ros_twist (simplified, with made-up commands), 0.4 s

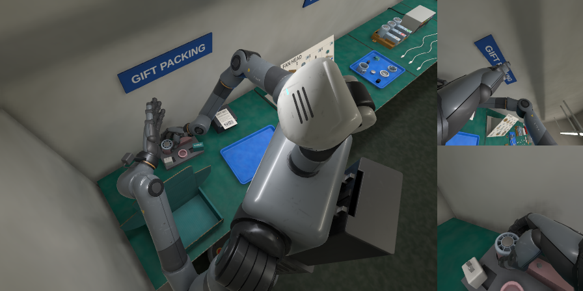R 586 -140 838, 20 60 -78, 96 -29 1, 50, tips 17 12 124, 26 79 125, 6 79 124, -14 43 56. L 408 -45 1291, -46 -86 23, -84 50 19, 28, tips 58 -103 74, 33 -143 96, 6 -153 101, -22 -144 97. Base. Camera 121 270 1838, 21 -45 -87, -89 -45 2

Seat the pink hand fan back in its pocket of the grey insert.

right_twist: {linear: {x: 0.000, y: 0.000, z: 0.000}, angular: {x: 0.00, y: 0.00, z: 0.00}}
right_gripper: {position: 0.063}
right_thumb: {thumb_x: -0.005, thumb_y: -0.086, thumb_z: 0.013}
right_index: {index_x: 0.005, index_y: 0.056, index_z: 0.005}
right_middle: {middle_x: 0.000, middle_y: 0.053, middle_z: 0.009}
right_ring: {ring_x: 0.000, ring_y: -0.003, ring_z: 0.005}
left_twist: {linear: {x: 0.000, y: 0.000, z: 0.000}, angular: {x: 0.00, y: 0.00, z: 0.00}}
left_gripper: {position: 0.028}
left_thumb: {thumb_x: 0.000, thumb_y: 0.000, thumb_z: 0.000}
left_index: {index_x: 0.000, index_y: 0.000, index_z: 0.000}
left_middle: {middle_x: 0.000, middle_y: 0.000, middle_z: 0.000}
left_ring: {ring_x: 0.000, ring_y: 0.000, ring_z: 0.000}
cmd_vel: {linear: {x: 0.000, y: 0.000}, angular: {z: 0.000}}
